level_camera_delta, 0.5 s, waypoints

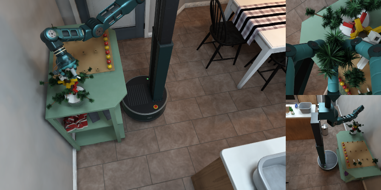R -384 863 674, 3 100 -3, -69 4 72, 26, tips 0 -23 150, 19 11 150, -17 10 150. Base. Camera 2048, 2 85 53, 100 -2 0

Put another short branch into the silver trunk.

R417496538482509511538t500482502i517510502m483510502 B500500500
